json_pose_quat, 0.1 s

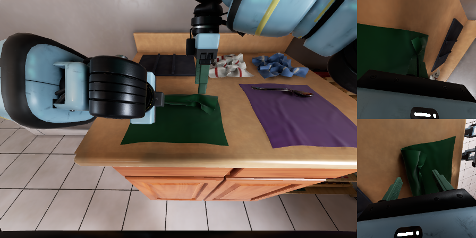R 547 -64 969, -27 0 -96, -96 2 27, 79. L 519 79 924, 72 0 -70, 70 -4 71, 2. Base. Head 0 49. Camera 233 0 1167, 66 0 -75, 0 -100 0
{"right": {"position": [0.547, -0.064, 0.969], "rotation": [0.097, 0.692, -0.709, -0.093], "gripper": 0.079}, "left": {"position": [0.519, 0.079, 0.924], "rotation": [0.271, 0.664, 0.639, 0.278], "gripper": 0.002}, "base": [0.000, 0.000, 0.000], "head": [0.001, 0.848]}

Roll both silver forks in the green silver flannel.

{"right": {"rotation": [0.096, 0.692, -0.710, -0.092]}, "left": {"gripper": 0.018}, "head": [0.003, 0.848]}
